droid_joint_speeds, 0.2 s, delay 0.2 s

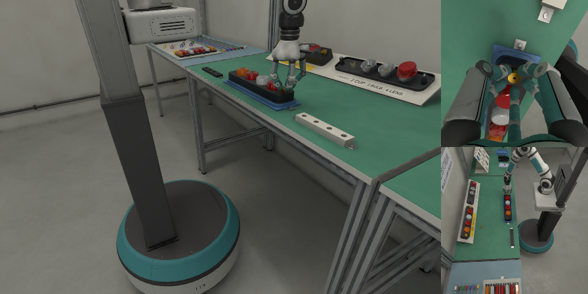R joints 27 37 122 0 21 -171, 439 -189 879, 0 0 -100, -81 58 0, 28, tips 0 -22 146, 21 -7 147, 13 18 147, -13 18 146, -21 -7 146. Torso joints 771. Base. Camera -92 -882 1167, 31 79 -53, 92 -40 -6

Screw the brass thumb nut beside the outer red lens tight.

[-0.01, 0.07, -0.02, 0.00, -0.05, 1.08, 0.88, 0.000, 0.020, 0.000, -0.018, 0.005, 0.000, -0.011, -0.019, 0.000, 0.008, -0.013, 0.000, 0.022, 0.004, -0.004, 0.000, 0.000, 0.000, 0.00]
